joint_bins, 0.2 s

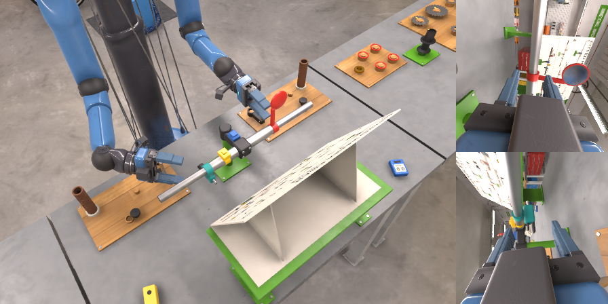R joints 18 5 89 80 -64 -2, 609 -182 145, 71 70 -12, 4 -22 -98, 73. L joints -12 -7 109 -29 -23 113, 607 150 176, 99 -1 -15, 14 -10 98, 47. Torso joints 759. Base. Camera 1190 -371 973, -52 33 -79, 60 80 -6

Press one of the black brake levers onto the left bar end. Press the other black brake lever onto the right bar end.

130 111 160 91 127 119 197 125 115 151 137 98 78 140 128 128 128 128
